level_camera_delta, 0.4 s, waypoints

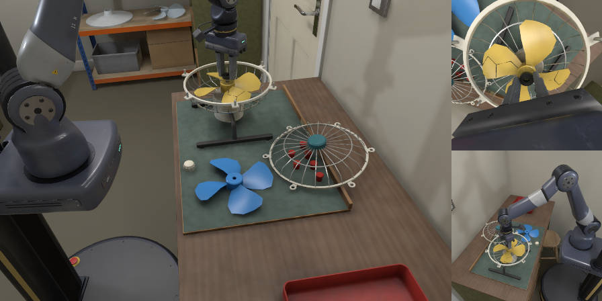R -16 463 913, 0 100 0, -81 0 59, 29. Base. Camera 1465, -3 64 77, 100 4 0

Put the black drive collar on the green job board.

R485465469500500500471
